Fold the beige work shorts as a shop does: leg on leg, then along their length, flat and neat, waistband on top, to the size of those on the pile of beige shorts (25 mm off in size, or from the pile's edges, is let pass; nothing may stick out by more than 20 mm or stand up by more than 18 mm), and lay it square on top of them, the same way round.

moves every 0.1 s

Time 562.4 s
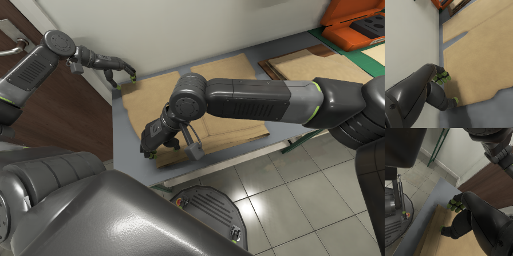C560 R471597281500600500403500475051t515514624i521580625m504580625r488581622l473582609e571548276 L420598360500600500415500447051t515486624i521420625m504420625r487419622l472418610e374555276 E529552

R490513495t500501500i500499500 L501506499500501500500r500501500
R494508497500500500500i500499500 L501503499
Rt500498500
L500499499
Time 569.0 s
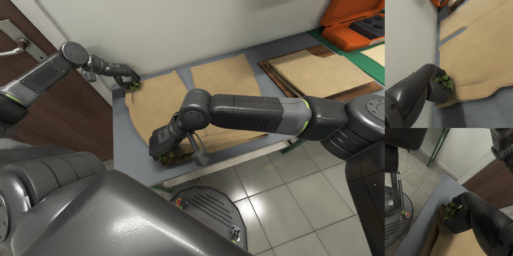C560 R473606282497600500403497475009t516540621i521563623m504566624r487563622l472565609e572557275 L423607362501600501415501448000t517449617i520441623m504437623r487436622l472434609e375555279 E529552

R504502500t504528487i500483495m501490497 Li500513495m500507498r500502500l500503500
R503501499t503519490r500499500l500499500 L501501499t502489495i500512496m500505499r500503500l500504500
R503501499t502516492i499486495m500494498r500498500l500498500 L502501500t499519508i500495502m500496503l500502500
R504502499t502517491i499485495m500493498r500497500l500497500 Lt499519508i500498502m500498503
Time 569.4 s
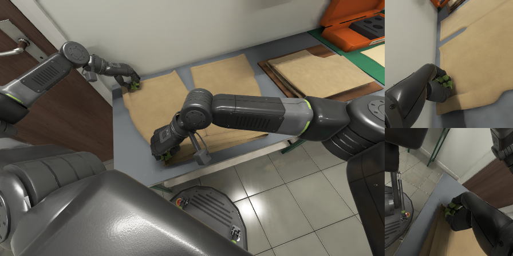C560 R473607282497600500403497475000t517550618i521561623m504561623r487561622l472564609e573558275 L423607362501600501415501448000t516454620i521442623m504441623r487439622l472437609e375555279 E529552

Ri499484495r500497500l500497500 L503501500t499515507m500500503r500502500l500502500
R504503499t503517490i499483494m500493498r500497500l500497500 Li500499502r500502500
R504503499t503518490i499482494m500492498l500497500 L502502500t500502502i500500502m500502502r500504500l500504500
R504503500t503519489r500498500 L502503500i500501501m500501501
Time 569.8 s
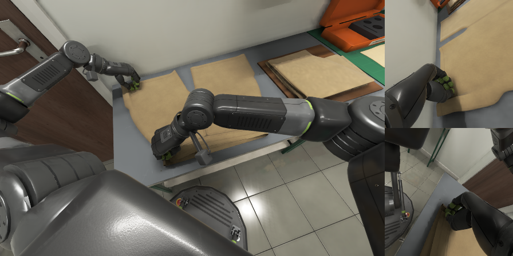C560 R474607282497600500403497475000t516550618i520560624m504559624r487558622l472560609e574558275 L424606363501600501415501448002t515461624i521444625m504444625r487442622l472441609e375554280 E529552

R504503500i500481493m501492497r500498500l500498500 L502503500t500497501i500503501m500504501r500505500l501505500
R505503501t504521489i500481493m501492497r500497500l500498500 L502503500t500495500i500503500m500504500r500505500l501505500
Rt504521488i500480492 L502503500t500494499i500504500m500505500r500505500l500505500
Rm500491497 L502503500t500497499i500505500m500505500r500505500l500505500
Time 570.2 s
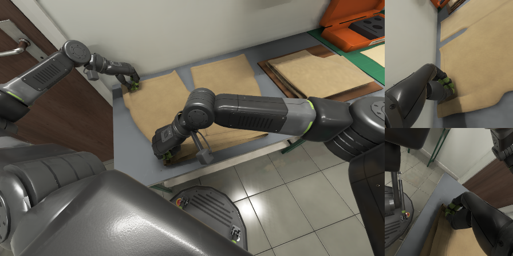C560 R474606282497600499403497475000t516551619i520560625m504559624r487556622l472558609e574558275 L425606363501600501415501448000t515460625i521447625m504449625r487448622l472446609e376554281 E529552

Rt504521487i500479492r500498500l500498500 Lm500505500r500505500l500505500
R504503500 L501502499i500505499r500504500
Rt504522487m501491496 Lt501487496i500506498m500502499
Ri499479491m501491496 Lt503473489i499513494m500505496l500501500
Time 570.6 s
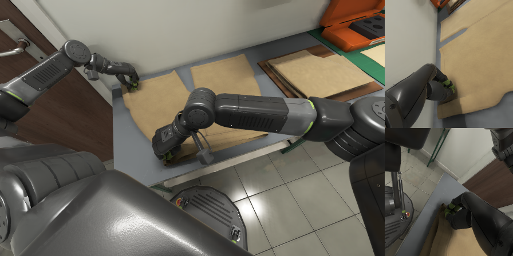C560 R474606282497600499403497475000t517550620i521560625m504557624r487554622l472556609e575558274 L425606363501600501415501448000t514459625i521451625m504453625r487453622l472451609e376554280 E529552

Rt503523486r500499500 Lt505462480i498519491m501508495
Ri500478491m501491496l501499500 Lt506461478i497520490m501509495
Rr500499500 Lt506464479
Li497521489m500510494
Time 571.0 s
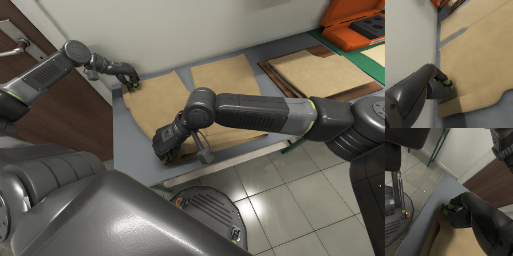C560 R475607282497600500403497475000t516559616i525551623m504553623r487553622l473555609e575558274 L425606363501600501415501448000t514453623i522450626m505452625r487453622l472451609e375554280 E529552

R501503499t503519488m500492496r500499500l500499500
R501501499t503513492i495490495m500494498r500499500
Lm503509495
hold
